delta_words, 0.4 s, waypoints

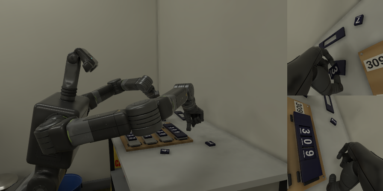R 214 354 979, 9 99 -6, 47 1 88, 27, tips 16 18 107, 16 76 108, 7 44 74, -10 40 66, -21 39 59. L 80 354 1271, -10 98 18, -87 1 -50, 15, tips 17 -26 107, 18 -66 108, 6 -45 63, -10 -43 56, -22 -42 51. Base. Camera 404, -1 19 98, 100 3 0

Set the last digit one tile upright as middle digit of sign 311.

R right 49 down 3 near 44 tipnear 1 ccw 32 tipright 4 open 1t500500500i500500499m500500500r500500500l500500500 L left 49 near 122 ccw 40 close 15t501490496i502512495m500500500r500500500l501500501 B500500500
